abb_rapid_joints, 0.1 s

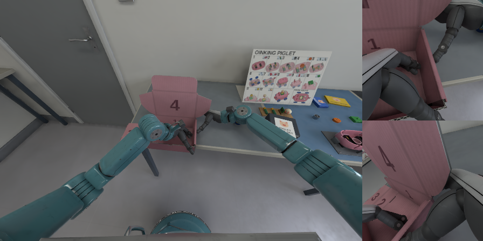R joints 52 34 -52 75 112 -48 10, 544 -66 823, -39 83 -39, 92 36 -16, 89, tips 13 -7 124, 21 97 125, 4 97 125. L joints 39 14 -46 107 36 -78 73, 448 -50 805, -32 -64 -70, -92 4 39, 96, tips 15 11 123, 21 -111 122, 6 -107 125. Torso joints 234. Base. Camera 175 -1 1284, 65 -1 -76, -2 -100 0
T_ROB_R: MoveAbsJ [51.9,33.7,-51.8,75.4,112.2,-47.6,9.7], vmax, fine, tool0;
T_ROB_R: g_MoveTo 89.0;
T_ROB_R: Set_thumb [13.5,-7.2,123.5];
T_ROB_R: Set_index [20.8,97.0,125.4];
T_ROB_R: Set_middle [4.2,96.7,125.0];
T_ROB_L: MoveAbsJ [38.6,13.9,-45.5,107.4,36.3,-77.6,73.2], vmax, fine, tool0;
T_ROB_L: g_MoveTo 96.0;
T_ROB_L: Set_thumb [15.2,11.3,123.3];
T_ROB_L: Set_index [20.6,-110.8,122.1];
T_ROB_L: Set_middle [5.6,-107.1,124.8];
Set_torso [234.5];
Set_base [0.0,0.0,0.0];

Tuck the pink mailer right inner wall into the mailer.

T_ROB_R: MoveAbsJ [52.4,32.4,-51.2,71.9,115.1,-50.9,12.0], vmax, fine, tool0;
T_ROB_R: g_MoveTo 73.5;
T_ROB_R: Set_thumb [17.5,-0.2,124.5];
T_ROB_R: Set_index [20.8,96.9,125.4];
T_ROB_R: Set_middle [4.2,96.7,124.9];
T_ROB_L: MoveAbsJ [38.4,13.6,-45.7,106.5,37.5,-77.8,72.9], vmax, fine, tool0;
T_ROB_L: Set_thumb [14.6,10.9,123.8];
T_ROB_L: Set_index [22.6,-102.8,125.1];
T_ROB_L: Set_middle [4.4,-106.8,125.5];
Set_base [-0.1,-0.2,0.0];
